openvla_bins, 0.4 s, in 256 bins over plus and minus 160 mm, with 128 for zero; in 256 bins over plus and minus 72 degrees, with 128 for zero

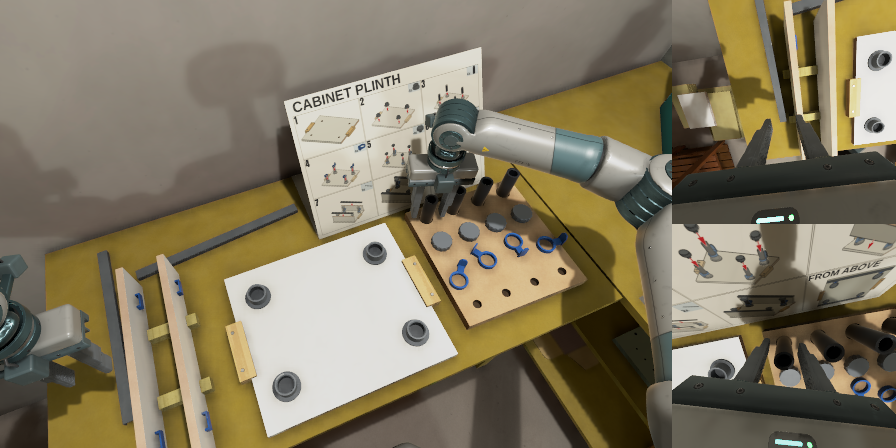R 208 -31 923, 1 54 84, 100 -4 1, 52. L -385 226 630, 1 54 84, 93 -32 19, 44. Base. Camera 817, -1 -54 -84

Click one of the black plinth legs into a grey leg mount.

128 128 128 128 128 128 33 128 128 128 128 128 128 88 128 128 128
